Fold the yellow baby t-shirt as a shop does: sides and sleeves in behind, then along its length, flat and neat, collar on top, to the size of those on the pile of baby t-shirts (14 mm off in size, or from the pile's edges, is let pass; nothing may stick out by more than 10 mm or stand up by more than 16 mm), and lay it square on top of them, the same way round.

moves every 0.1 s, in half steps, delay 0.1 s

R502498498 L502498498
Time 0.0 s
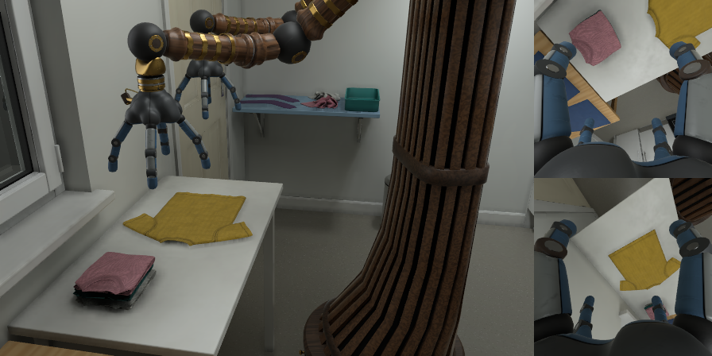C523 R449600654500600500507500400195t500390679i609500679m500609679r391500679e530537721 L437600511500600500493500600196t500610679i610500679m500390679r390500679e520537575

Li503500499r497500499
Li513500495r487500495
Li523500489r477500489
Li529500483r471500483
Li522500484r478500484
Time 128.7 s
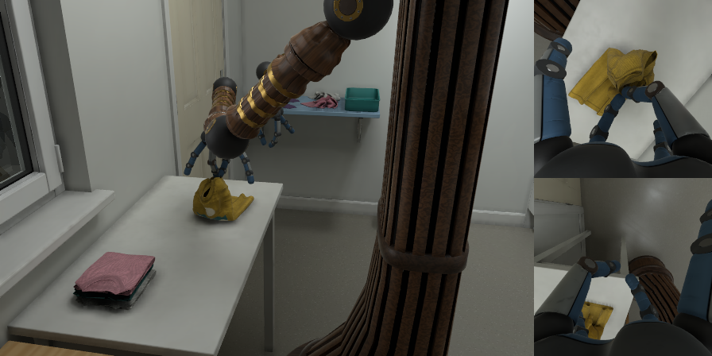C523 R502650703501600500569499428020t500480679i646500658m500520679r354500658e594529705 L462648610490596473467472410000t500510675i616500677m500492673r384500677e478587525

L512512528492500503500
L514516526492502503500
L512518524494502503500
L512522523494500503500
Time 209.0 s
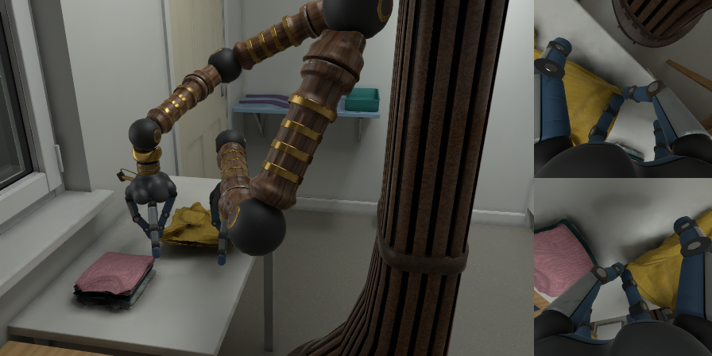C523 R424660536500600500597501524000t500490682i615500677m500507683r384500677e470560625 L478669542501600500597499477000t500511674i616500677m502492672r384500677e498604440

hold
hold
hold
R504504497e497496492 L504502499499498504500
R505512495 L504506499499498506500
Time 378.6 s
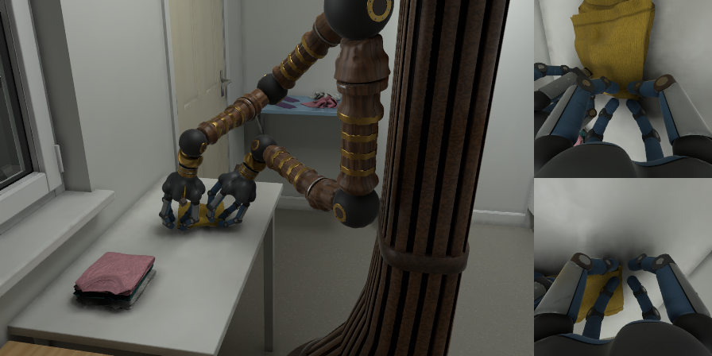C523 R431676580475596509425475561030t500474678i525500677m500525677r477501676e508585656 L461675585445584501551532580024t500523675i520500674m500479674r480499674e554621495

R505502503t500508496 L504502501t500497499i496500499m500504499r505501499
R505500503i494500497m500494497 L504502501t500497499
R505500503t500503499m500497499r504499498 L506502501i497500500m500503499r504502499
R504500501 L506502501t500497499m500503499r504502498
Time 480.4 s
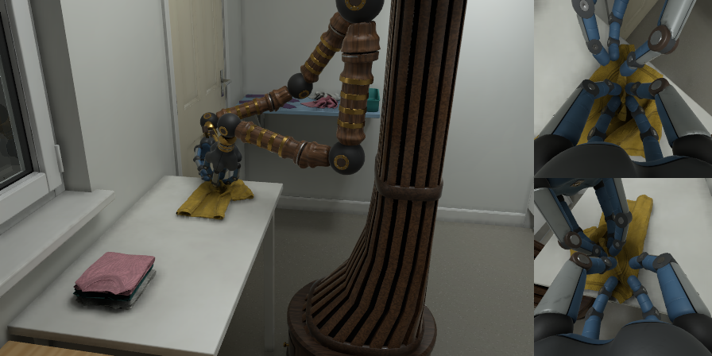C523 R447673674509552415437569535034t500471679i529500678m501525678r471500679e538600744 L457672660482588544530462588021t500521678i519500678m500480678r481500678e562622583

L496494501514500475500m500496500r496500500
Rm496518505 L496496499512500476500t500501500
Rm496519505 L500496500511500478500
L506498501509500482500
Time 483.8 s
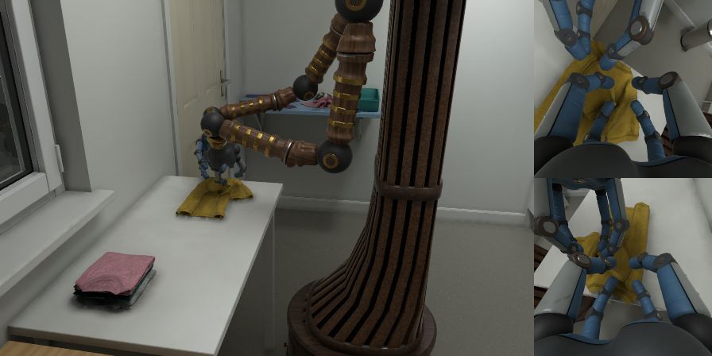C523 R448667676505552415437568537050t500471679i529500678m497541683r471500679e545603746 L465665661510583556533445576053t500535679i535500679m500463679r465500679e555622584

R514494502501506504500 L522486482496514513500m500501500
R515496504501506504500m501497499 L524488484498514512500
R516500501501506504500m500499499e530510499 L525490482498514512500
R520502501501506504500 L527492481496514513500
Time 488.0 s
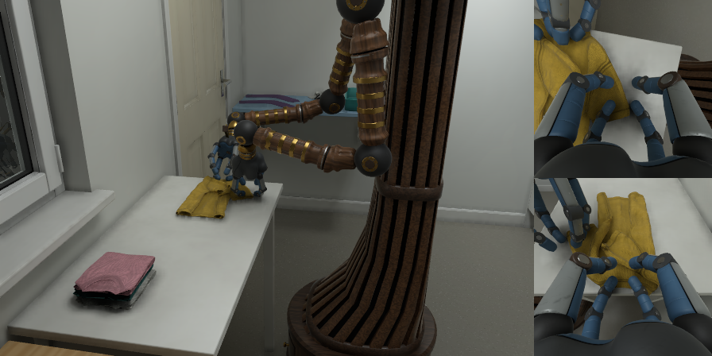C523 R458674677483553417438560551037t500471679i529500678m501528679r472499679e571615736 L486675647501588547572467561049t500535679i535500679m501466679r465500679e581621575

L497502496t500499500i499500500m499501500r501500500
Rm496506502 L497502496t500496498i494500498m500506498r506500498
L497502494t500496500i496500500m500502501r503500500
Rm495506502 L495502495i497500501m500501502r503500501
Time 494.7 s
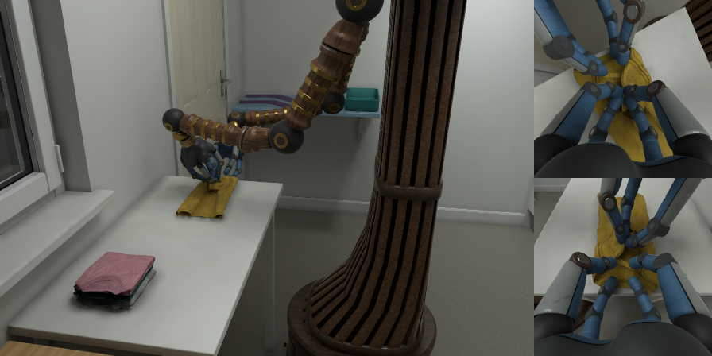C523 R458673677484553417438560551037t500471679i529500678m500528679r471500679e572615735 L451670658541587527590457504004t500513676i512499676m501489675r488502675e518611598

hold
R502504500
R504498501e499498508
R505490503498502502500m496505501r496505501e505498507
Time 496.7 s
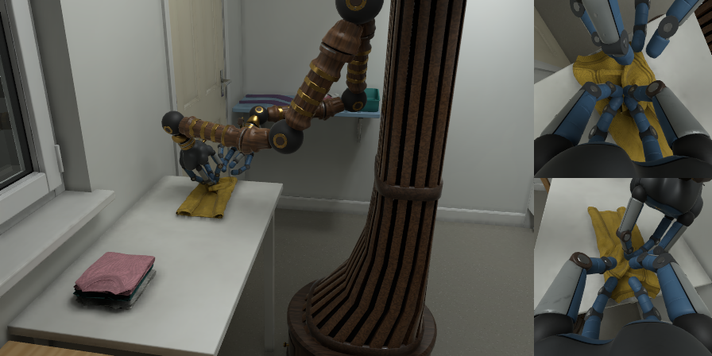C523 R465664671459551425443550565038t500471679i529500678m500529679r471500679e596614741 L450672658540588527590457504004t500513676i512499676m501489675r488502675e518611598

R505520495e492494515
R505520495e492494515
R504518497500502500500e492494513
R506516497e492494515
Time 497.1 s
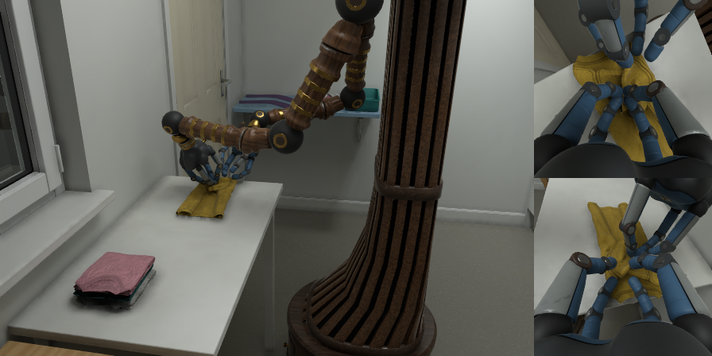C523 R465668671459551425443550565038t500471679i529500678m500529679r471500679e595613744 L450672658540588527590457504004t500513676i512499676m501489675r488502675e518611598

R508510497500500500500e493492517
R510508498e495492519
R510508496e495490519
R510506496e493490519
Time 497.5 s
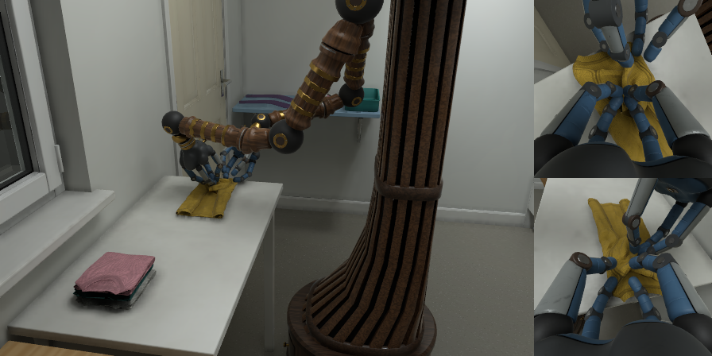C523 R467671670459551425443550565038t500471679i529500678m500529679r471500679e594611749 L450672658540588527590457504004t500513676i512499676m501489675r488502675e518611598

R510506496e493490519
R508508497e493492517
R506508497e490492516
R504508499e490492514
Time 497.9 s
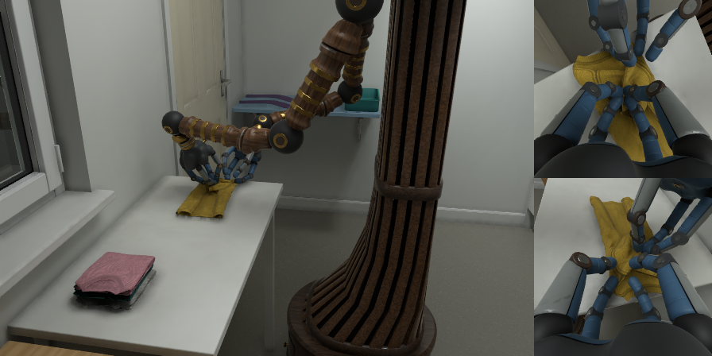C523 R468673670459551425443550565038t500471679i529500678m500529679r474499678e593608753 L450672658540588527590457504004t500513676i512499676m501489675r488502675e518611598

R504506497r495501502e493496507
Rr493502503
Rr491503504
Rr490503504
Rr489503504
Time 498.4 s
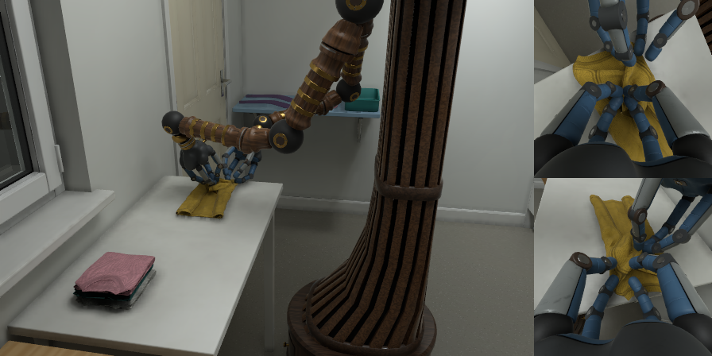C523 R468673670459552425443550565038t500471679i529500678m500529679r477498677e592607756 L450672658540588527590457504004t500513676i512499676m501489675r488502675e518611598

Rr488504504
Rr487504504
hold
Rr486504504
Rr485504504
L502498498502500502500
Rr484505505 L504496497507500507500t500496497i492501495m499506496r507498496
Rr483505505 L504496497512500514500t500503501i502501500m499497501r498498501
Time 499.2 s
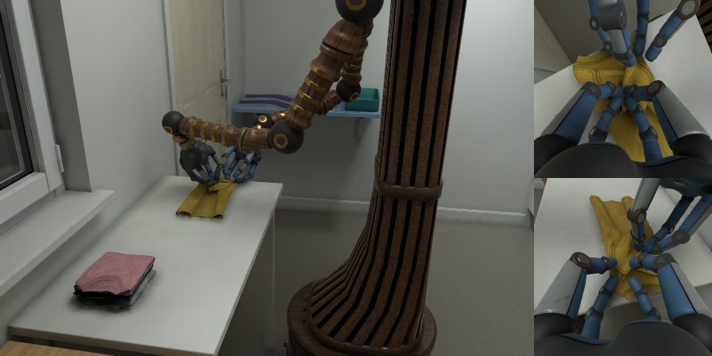C523 R468673670459552425444551565038t500471679i529500678m500529679r475499677e592607756 L450672658539588528591458504004t500513676i512499676m501489675r488502675e518611597

Rr483505505 L504494499517500520500t500510503i510500503m499488504r490498504
Rr482505505 L506494499517500520500t500508503
Rr482505505 L506494499517500520500t500510502i511500503m499487503r488499503
Rr481505505 L506494501520500521500i507500501m499493501r493500501
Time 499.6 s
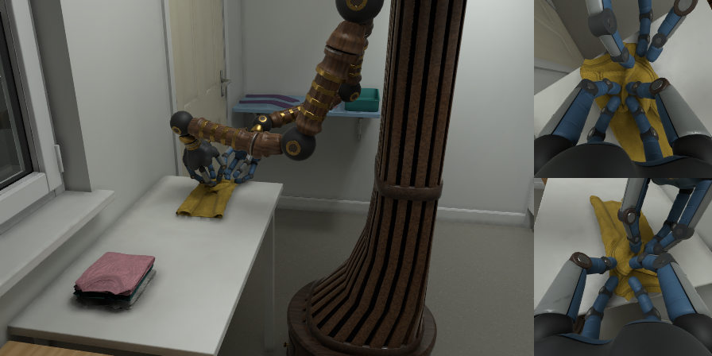C523 R468673670459552425444551565038t500471679i529500678m500529679r474500678e592607756 L450671659527588538596471499023t500522679i521500678m501479678r479500679e527615594

L506496499520500521500
Rr481505505 L506496497517500520500t500501500m500499500
Rr480505506 L504498501517500518500
L499500506515500516500
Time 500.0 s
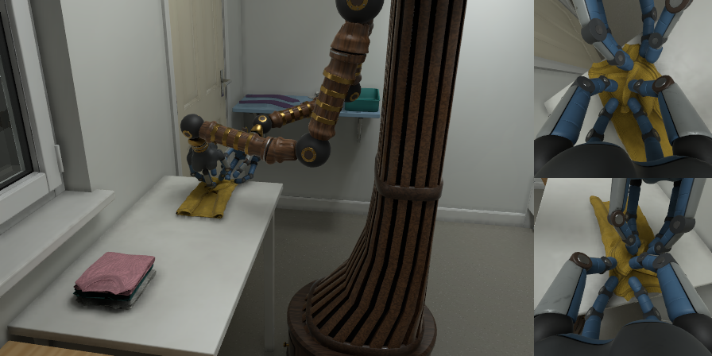C523 R468673670459551425444551565038t500471679i529500678m500529679r474500678e592607756 L451670659514586550599486496033t500527679i526500679m500474679r474500679e538619589

R504508499r480505505 L495500509512500512500
Rr480505505 L495500509510500511500
L495500509507500509500
Rr479505505 L494500513507500507500
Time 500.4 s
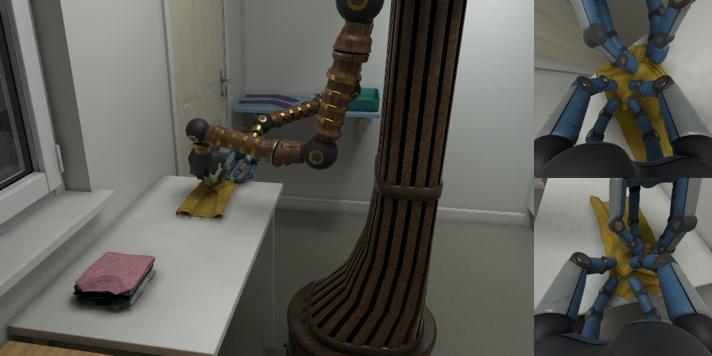C523 R468673670459552425444551565038t500471679i529500678m500529679r473500679e591607756 L449670662506582557600496495033t500527679i526500679m500474679r474500679e543620588

L494500513505500505500
L494502513505500503500
L492502513
Rr478505505 L492504511
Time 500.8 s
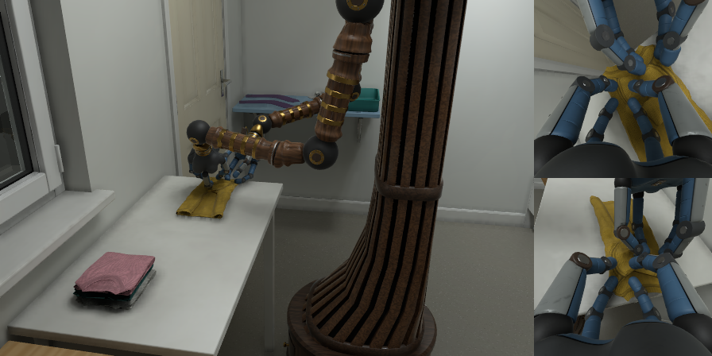C523 R468673670459552425444551565038t500471679i529500678m500529679r473500679e591607756 L448671665504580560600499495033t500527679i526500679m500474679r474500679e544620588

L495506509
Rr478506505 L499508506
L500508502
Rr478506505 L500506500
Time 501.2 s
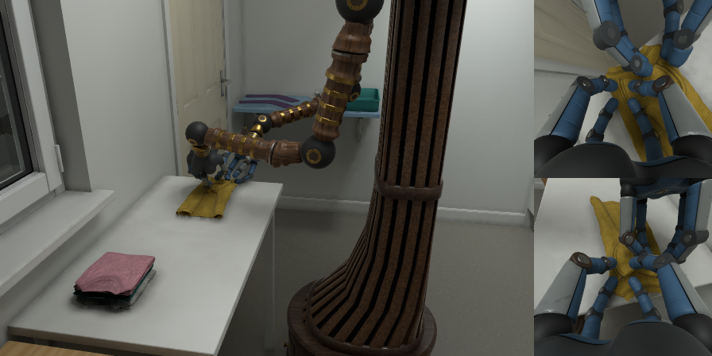C523 R468673670459552425444551565038t500471679i529500678m500529679r473500679e591607756 L446672667504580560600499495033t500527679i526500679m500474679r474500679e542620588

L500504500
Rr477506505
hold
Lr497499501
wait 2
R501492506504498499500 L507486493498496502500t500502500i502500500m500498500r494498501
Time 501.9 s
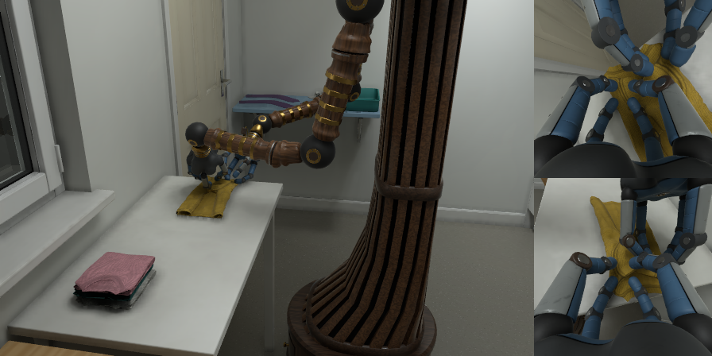C523 R468672670459552425444551565038t500471679i529500678m500529679r472500679e591607756 L446673667503580560600499495033t500527679i526500679m500474679r475501678e541620589

R498474512506498497500r477506505 L514472488496494503500r493498501
R493468517507496495500 L518470483496494503500i502500500m500498500r494499501
R489470520509496493500r492503502 L517474481496492503500r499501500
R487478520511496490500r501500500 L521480478496490503500r502501500
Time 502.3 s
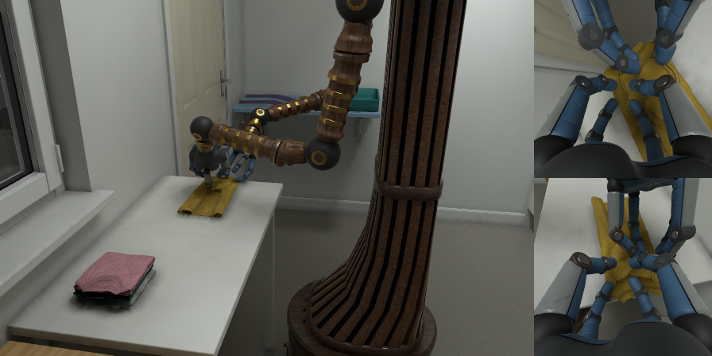C523 R467668673463556426444550566038t500471679i529500678m500529679r452505683e589605759 L449668664499582558600501500037t500528679i528500679m500472679r469499679e545621587

R485484519512494488500r516496497 L521484480496490503500
R485488519512494488500r519495496 L523490478494490503500
R483492519514494488500r515496496 L523490478494490503500
R483492519514494486500 L525490480494488503500
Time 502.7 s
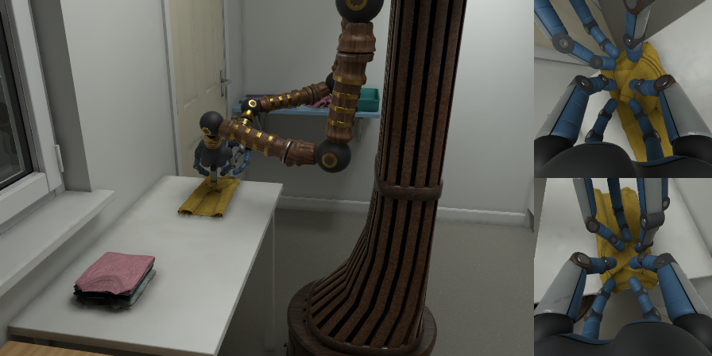C523 R463665678471566431446549569038t500471679i529500678m500529679r466501681e581602764 L453665660493584554600504508038t500528679i529500679m500471679r471500679e553622585

R482488517514494486500 L523488482492486503500
R482486517516494485500 L524488484492486503500
R482484513518492485500 L524488486493486505500
R479484509518492483500 L522488488493486505500
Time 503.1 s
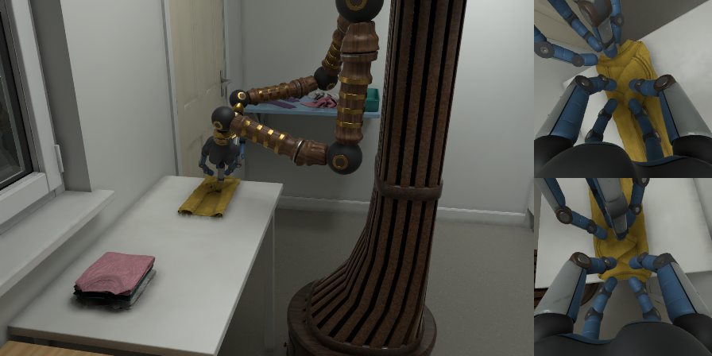C523 R460663683483576437448547571038t500471679i529500678m500529679r471500679e568596768 L457663656485586548598507518038t500528679i529500679m500471679r471500679e561622583

R479486507518494483500 L523488490492486503500
R480486503518494483500 L521488493490486504500
R482488503518492483500 L520490497491484506500
R484490499518492483500 L518492501493484505500
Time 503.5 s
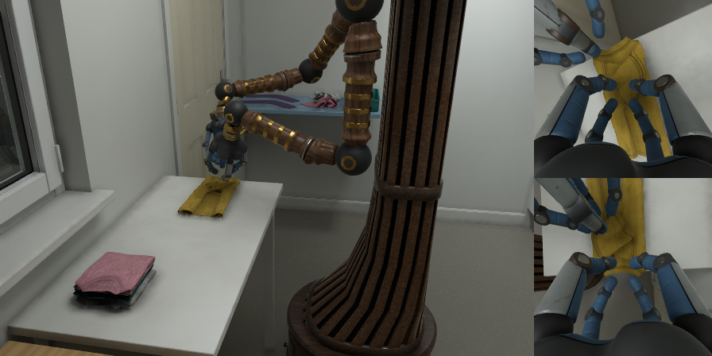C523 R455661685497585447450544574038t500471679i529500678m500529679r471500679e551589770 L462660655477589540595512528038t500528679i529500679m500471679r471500679e568622581

R483494495518492483500 L519496503493486505500
R482496491518492483500 L517496505493486505500
R482498489518492483500 L515498508490484504500
R484498486518494485500e420462470 L512502512490486504500
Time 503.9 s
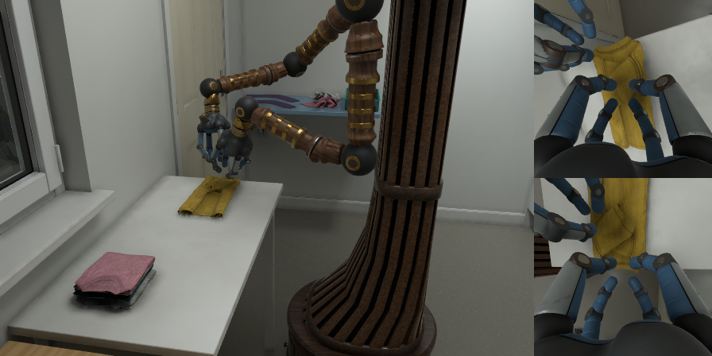C523 R452660684512591459451541577038t500471679i529500678m500529679r471500679e534581767 L465660655470590532591517538038t500528679i529500679m500471679r471500679e572622580

R485502484518494485500 L510504515493486505500
R485504482516492485500 L511504517493486505500
R486504478516492485500 L511506519493486505500
R488504478516494487500 L509506521494488503500
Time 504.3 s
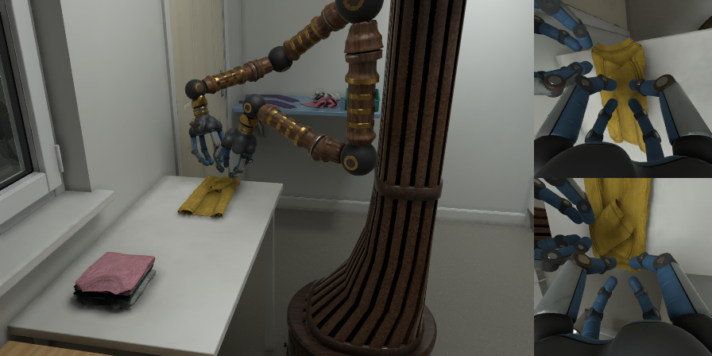C523 R448661682525593471451537579038t500471679i529500678m500529679r471500679e518574760 L467661659464590523586523546038t500528679i529500679m500471679r471500679e572622580

R490508477514494488500 L505508521494488503500
R490510477512494488500 L503508522495490505500
R490510477512496488500 L505510521494490503500
R492508477513496490500 L505508519494490503500
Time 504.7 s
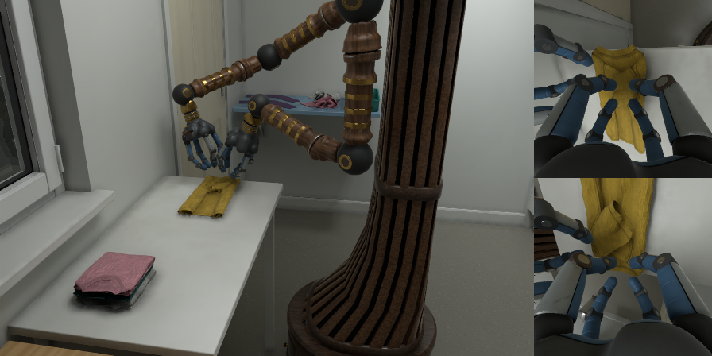C523 R446663677535592482452534581038t500471679i529500678m500529679r471500679e506570748 L467663664460590515581527552038t500528679i529500679m500471679r471500679e569622582

R495508479511496492500 L503506520496492503500
R495508481509496493500 L503506518496494503500
R496506485507496493500 L504508514496494503500
L503504508
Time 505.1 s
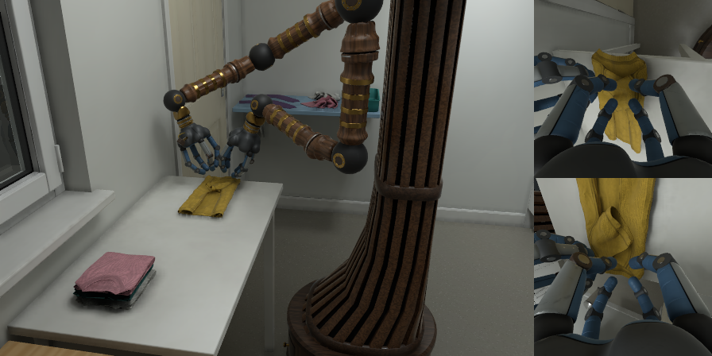C523 R445665673542590490452532582038t500471679i529500678m500529679r471500679e499568736 L468665667457590509577531556038t500528679i529500679m500471679r471500679e566622584

hold
R504498499
L502498500
hold
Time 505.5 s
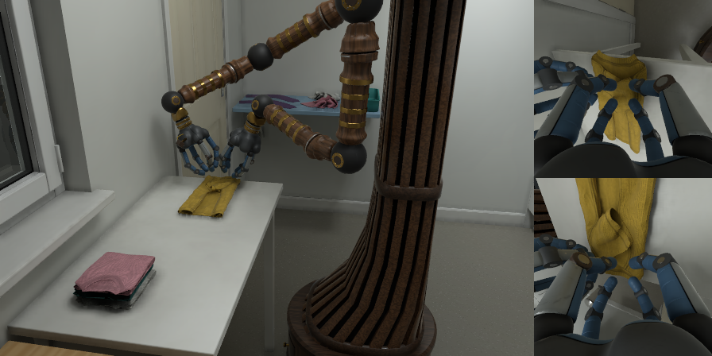C523 R444665673543590491451531582038t500471679i529500678m500529679r471500679e497568733 L468665668457590509576531557038t500528679i529500679m500471679r471500679e565622585

hold
R503504506 L509506503
R506510511 L515512508
R506516511 L518516509
R506520509 L513520508
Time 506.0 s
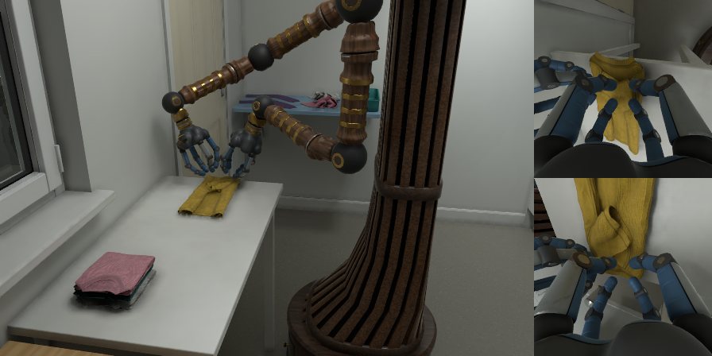C523 R445666674543590491451531582038t500471679i529500678m500529679r471500679e498569733 L469666669457590509576531557038t500528679i529500679m500471679r471500679e566622584

R503524506 L509524505
R502524500e495502483 L504524499
R502524498 L502524498
R502520500 L502520498
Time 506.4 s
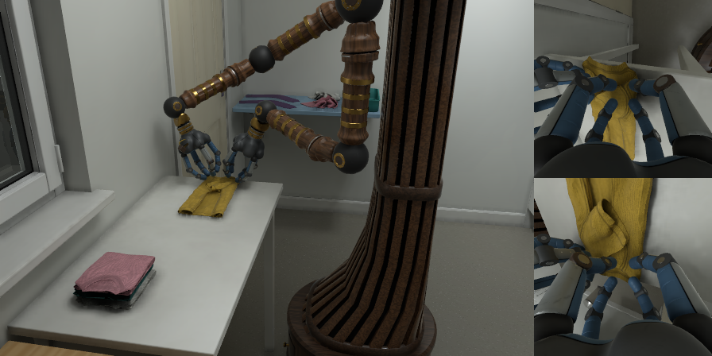C523 R445672675543590491451531581038t500471679i529500678m500529679r471500679e498570732 L471672670457590508576531557038t500528679i529500679m500471679r471500679e567622584

R502516500 L502516500
R502510498 L502512500
hold
Ri502501501m502501501
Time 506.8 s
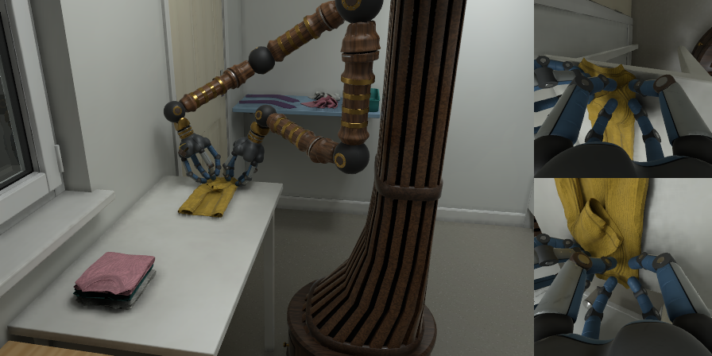C523 R445675675543590491451531582037t500471679i527499678m499527678r471500679e498571729 L471675670457590509576531557036t500527678i529500679m500471679r472499679e567622584

Rm502502501 Lt500503501
Ri502501502 L502502498r499502500
R504492499i503502502m503503502 L502492498
R504480499m503504502 L502480498t500504501r498502500
R502472500 L500472500
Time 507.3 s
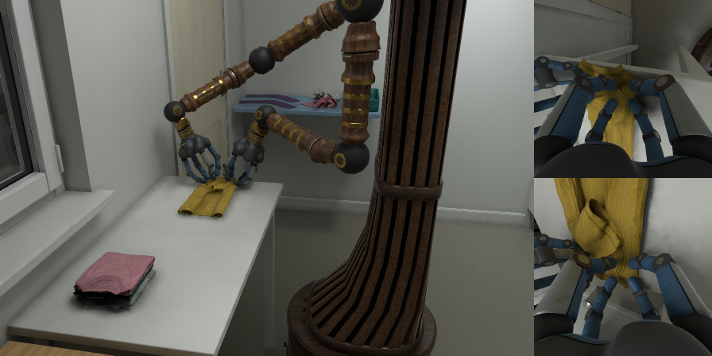C523 R445675675543590491451531582037t500471679i528500679m500528679r471500679e498571730 L471675670457590509576531557037t500528679i529500679m500471679r472500679e567622584

R502468498i501500500m500501500 L502470498t500499500r500499500
R500474490i499499500m499499499 L501474492
R499482482 L499482482
R498494476 L498496476
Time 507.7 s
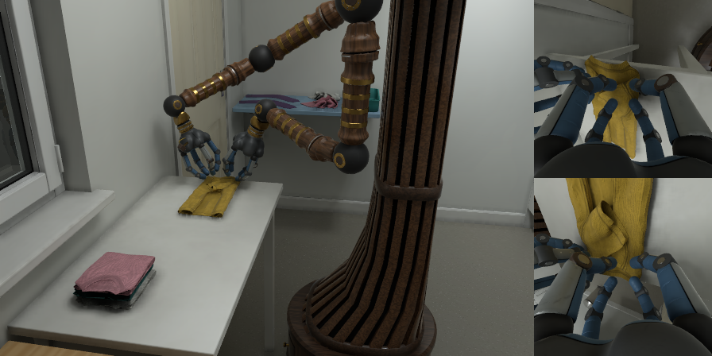C523 R445669675543590491451531582039t500471679i530501679m501530679r471500679e498570732 L471669670457590509576531557038t500529679i529500679m500471679r471500679e567622584

R496506476 L496506476
R498516486 L498516484
R501522496i500500499e493500479 L501522494
R502524500 L502524500
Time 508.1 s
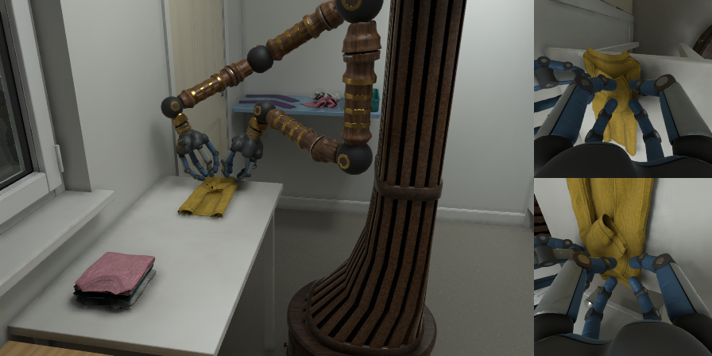C523 R444670670543590491451531582038t500471679i529500679m500529679r471500679e497570728 L470670665457590509576531557038t500529679i529500679m500471679r471500679e569622582

R502520500 L502522500
R502516500 L502518500
R502510500 L502510500
R502506500 L502506500
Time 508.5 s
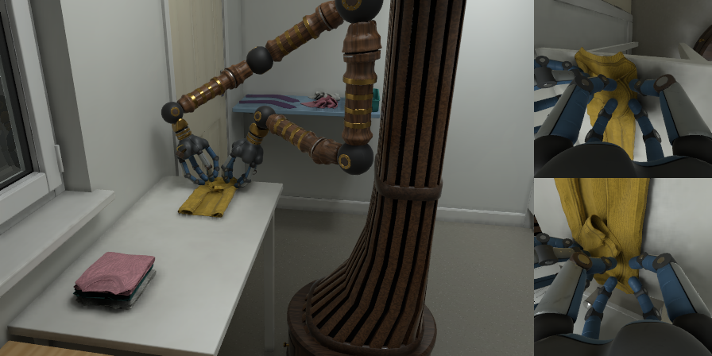C523 R444675670543590491451531582037t500471679i528500678m500528678r471500679e496571725 L470675665457590509576531557037t500528679i529500679m500471679r472499678e570622582

R504504499i502501501 Lr499501501
Rm501502502
Ri503502502m502503502 Lt500502501r498502501
Lt500503501
Rm502504502 Lr497502502
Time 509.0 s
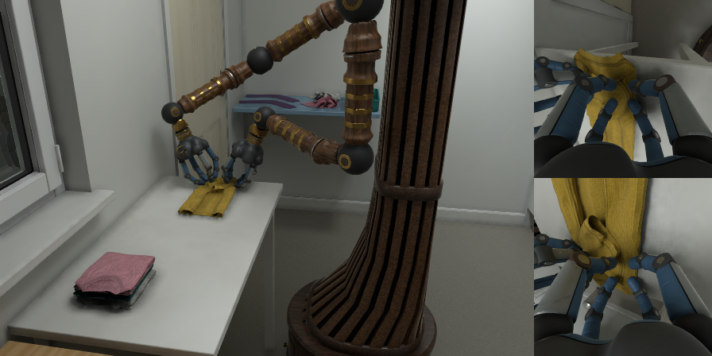C523 R444675670543590491451531582036t500471679i527499678m499527678r471500679e496571725 L470675665457590509576531557037t500528678i529500679m500471679r473499678e570622582

Ri504503502 Lt500503501
Rm502505502 Lt500503501r497503502
R504502499i505503503m503505502 L502502500t500503501
R504492499 L502492500499500494500r496503502
R504482499m503505502 L500482500498500488500t500503502
R504474499 L498478500495500481500t500501501
R501470496i501500500m500501500 L499476496494500473500t500499499r500499499
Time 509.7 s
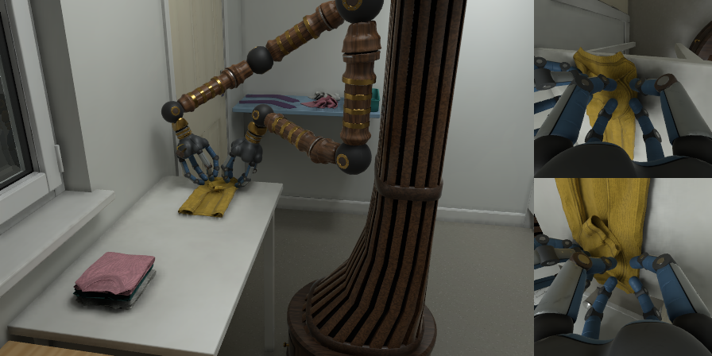C523 R444673670543590491451531582039t500471679i530501680m501530680r471500679e497570726 L470674665461592508577528557040t500531679i529500679m500471679r470502680e567622583

R498474474i498499499m499498499 L499476480493500469500t500498499r502498499
R492482451i497498498m498497499 L499480458495500466500
R490490439 L500486437495500466500
R491494443e479488445 L503490429493500469500
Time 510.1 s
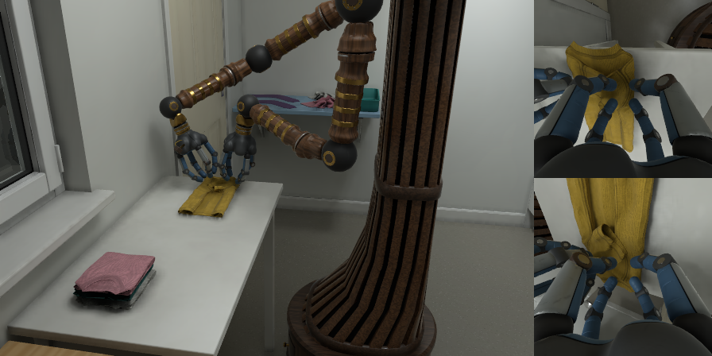C523 R443669665543590491451531581039t500471679i530501680m501530679r471500679e495569724 L470669661482598504582513556038t500529679i529500679m500471679r471500679e558622588

R493502459 L502498437494500473500
R496506476 L501504455495500479500
R502516489 L500512476495500483500
R504522497 L501518492496498488500
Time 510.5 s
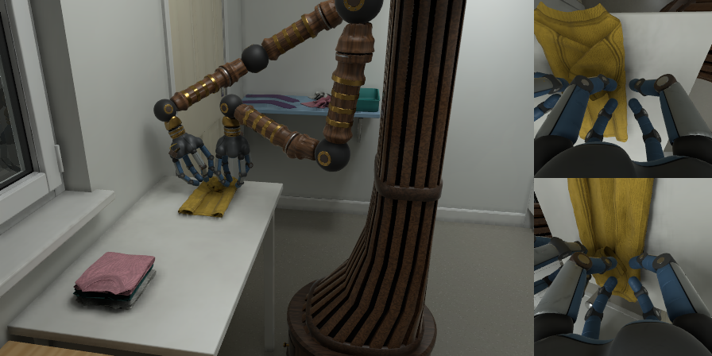C523 R441669656543590492451531582038t500471679i529500679m500529679r471500679e492567715 L471669648501600500583499555038t500529679i529500679m500471679r471500679e553622588

R502524502 L500518500
R502520500 L500514502500500498500
R502516500 L498510500
R502512500 L492504499
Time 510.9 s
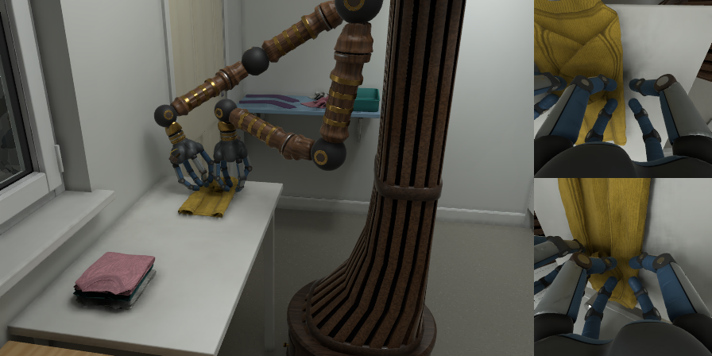C523 R441674655543590491451531582038t500471679i529500679m500529679r471500679e493569711 L471673647507600499583495556038t500529679i529500679m500471679r471500679e550621589

L490502502
Ri502501501 L488500504
Ri503502502m502502501 L486500504
Rm502503501 L484498502500500502500
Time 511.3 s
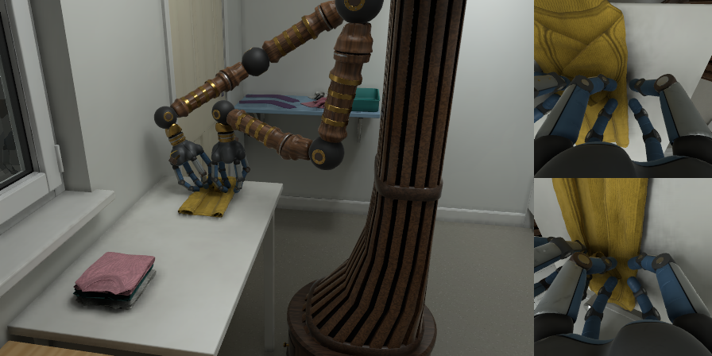C523 R440675655543590491451531582036t500471679i527499678m498527678r471500679e493570710 L469674648507600499583495556038t500529679i529500679m500471679r471500679e548621590

Ri504502502m503503502 L488500502501500506500
R506504501m503504502 L494502501502500512500
Ri505503502 L502504500503500522500
Ri506503502m504504502 L506504499507500529500
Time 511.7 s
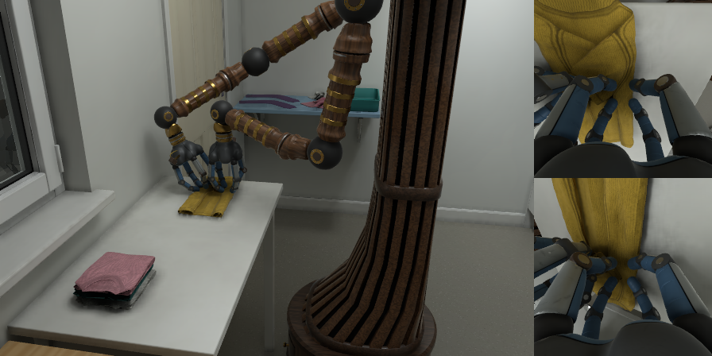C523 R440675655543590491451531582036t500471679i526499678m499527678r471500679e493570710 L466674648503600499583498556038t500529679i529500679m500471679r471500679e548621590

Rm504505502 L508508499507500531500
Ri506503503 L506508499507500531500
Ri506503503 L506508499504500528500
Rm503505502 L506506499504500524500
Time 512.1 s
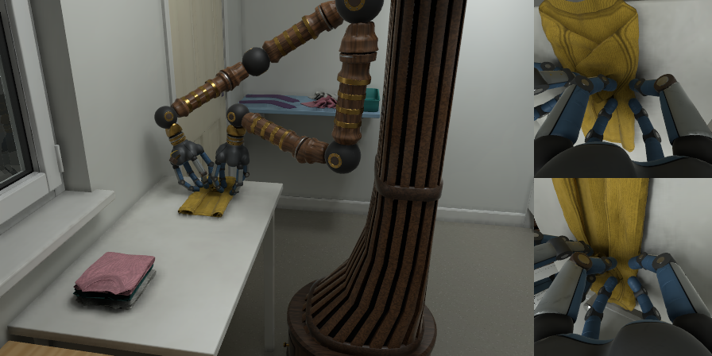C523 R441675655543590491451531582036t500471679i528499678m500527678r471500679e493570710 L466676648481598504582514556038t500529679i529500679m500471679r471500679e562622584

Ri506503503m503505502 L502504502502500516500
Ri506504503m503506502
Lr498500501
Lr497500501
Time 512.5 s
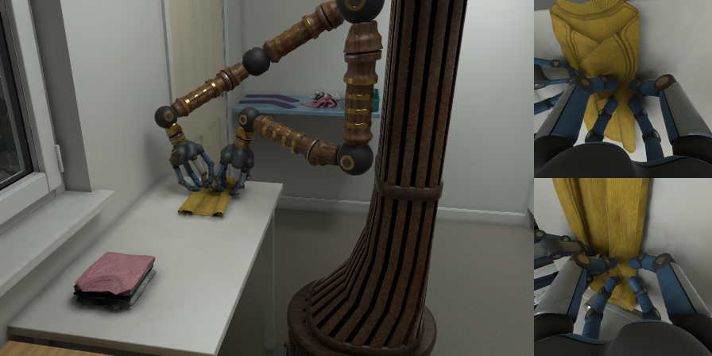C523 R441675655543590491451531582037t500471679i528500678m500528678r471500679e493570710 L466676648470595506580522556037t500528678i529500679m500471679r473500678e569622582

Ri507504503 Lt500502501
hold
Ri508504503m503506503 Lr497500501
Lr496500501
Lt500503502r496500502
hold
R504504501i508504504 L502502500
R504494501 L502494500499500496500
R504482501i508504503m503506503 L500484500498500490500t500504501
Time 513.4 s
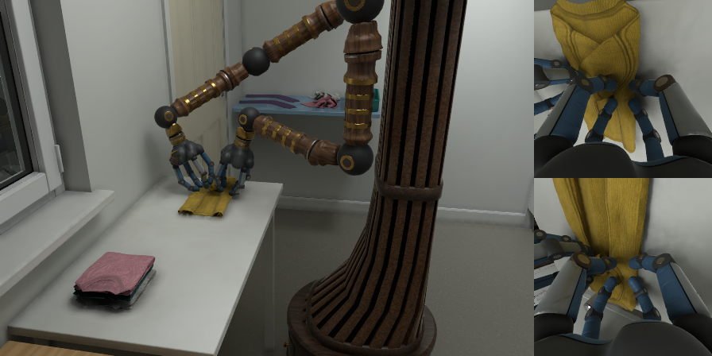C523 R441675655543590491451531582037t500471679i528500679m500528679r471500679e493570710 L466676648470595506580522556037t500528679i529500679m500471679r472500679e569623582

R502474502 L498474500498500484500t500502500
R501470496i504500501m499500500 L500468498497500478500t500499499r501500499
R498474474i496497498m498496498 L505472481494500477500t500498499r502500499
R492482451i494497498m497495498e483482446 L508478458494500477500
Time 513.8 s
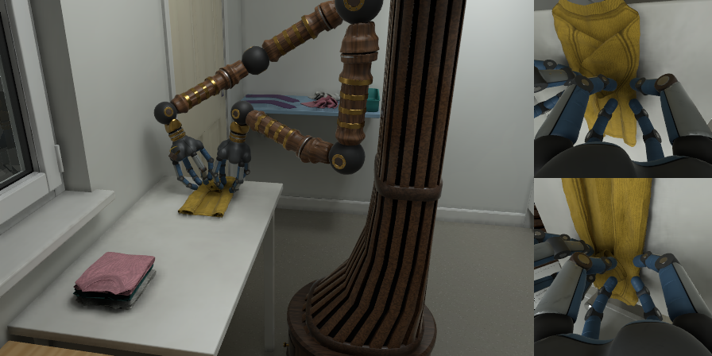C523 R441670655543590491451531582043t500471679i536504682m503534681r471500679e492569714 L466671648480598504582514556040t500531680i529500679m500471679r469500680e562623585

R491490441i494498498e483482428 L511486440496500476500
R491496443i497499499m499498499e488486427 L513494431496500476500t500499500
R495502458 L511502440495500479500
R496506476 L507506454495500483500
